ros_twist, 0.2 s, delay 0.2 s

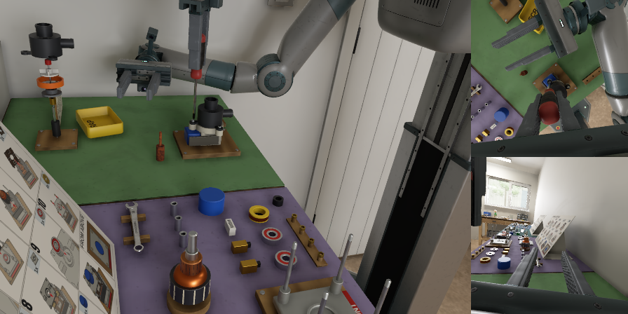R 655 -155 154, 26 97 0, 97 -26 0, 50. L 515 -180 216, 0 0 -100, -53 -85 0, 29. Base. Camera 734 712 484, -31 -82 -48, -95 30 10

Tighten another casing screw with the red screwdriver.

right_twist: {linear: {x: 0.000, y: 0.000, z: 0.000}, angular: {x: 0.00, y: 0.00, z: 0.00}}
right_gripper: {position: 0.050}
left_twist: {linear: {x: 0.003, y: -0.004, z: -0.029}, angular: {x: 0.01, y: 0.00, z: 1.18}}
left_gripper: {position: 0.000}
cmd_vel: {linear: {x: 0.000, y: 0.000}, angular: {z: 0.00}}
